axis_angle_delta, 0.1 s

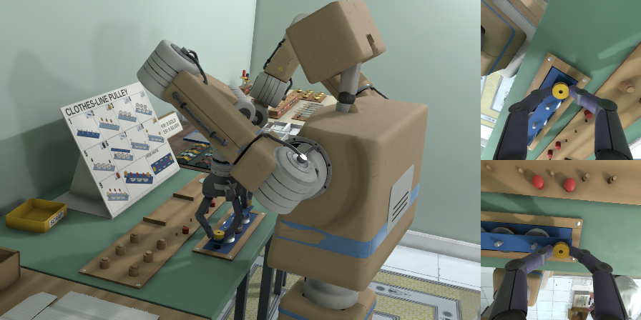R 297 -112 47, 0 0 -100, 23 -97 0, 20, tips 0 -19 145, 0 18 146. L 258 96 47, 0 0 -100, 70 71 0, 21, tips 0 19 145, 0 -19 146. Base. Camera -325 1147 635, 44 -84 -32, -87 -49 9

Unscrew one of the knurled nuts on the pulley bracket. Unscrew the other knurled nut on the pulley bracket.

right position: 0.0 0.0 0.1; rotation: 0.00 0.00 1.00 27.5; gripper: 0.6; thumb: 0.0 1.4 -0.6; index: 0.0 -2.2 -0.9
left position: 0.0 0.0 0.1; rotation: 0.00 0.00 1.00 28.0; gripper: 0.7; thumb: 0.0 -1.4 -0.6; index: 0.0 2.1 -0.9
base: 0.0 0.0 0.0
